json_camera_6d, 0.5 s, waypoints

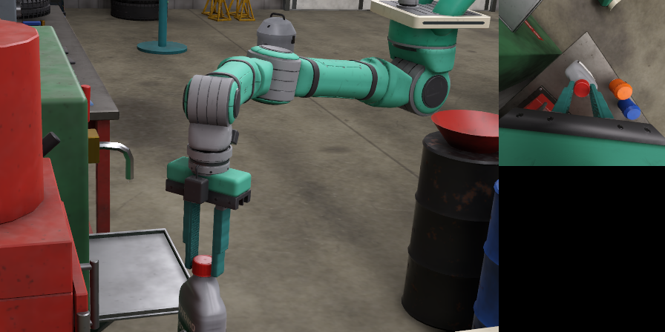R -72 158 1345, -6 94 34, 87 21 -44, 38. Camera 900, 6 -94 -34
{"arm": {"position": [-0.072, 0.158, 1.345], "rotation": [0.490, -0.269, 0.829, 0.870, 0.215, -0.445], "gripper": 0.038}}

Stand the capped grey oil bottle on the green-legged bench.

{"arm": {"position": [-0.072, 0.158, 1.345], "rotation": [0.491, -0.268, 0.829, 0.869, 0.214, -0.445], "gripper": 0.070}}
